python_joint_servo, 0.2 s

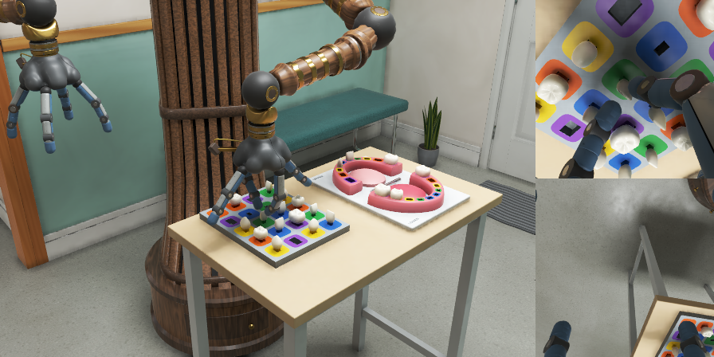R joints 74 77 -91 121 78 -96 -43, 556 -378 231, 0 0 -100, 0 100 0, 195, tips 0 -110 179, 109 0 179, 0 109 179, -109 0 179. L joints 31 68 -97 86 69 -82 91, 710 89 63, 0 0 -100, -84 -54 0, 18, tips 0 18 179, 146 0 158, 0 -19 179, -143 0 160. Torso joints 410. Base. Camera 1860 -43 689, -89 11 -43, 13 99 -2
right.servo_j([1.293, 1.337, -1.592, 2.115, 1.358, -1.671, -0.757])
right.gripper.move(0.195)
right.move_thumb(0.000, -0.110, 0.179)
right.move_index(0.109, 0.000, 0.179)
right.move_middle(0.000, 0.109, 0.179)
right.move_ring(-0.109, 0.000, 0.179)
left.servo_j([0.533, 1.194, -1.685, 1.498, 1.199, -1.436, 1.582])
left.gripper.move(0.018)
left.move_thumb(0.000, 0.018, 0.179)
left.move_index(0.146, 0.000, 0.158)
left.move_middle(0.000, -0.019, 0.179)
left.move_ring(-0.143, 0.000, 0.160)
torso.move(0.410)
base.move(0.000, 0.000, 0.000)

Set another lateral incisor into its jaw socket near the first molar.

left.servo_j([0.530, 1.175, -1.693, 1.480, 1.180, -1.419, 1.573])
left.gripper.move(0.017)
left.move_index(0.146, 0.000, 0.157)
left.move_ring(-0.146, 0.000, 0.157)
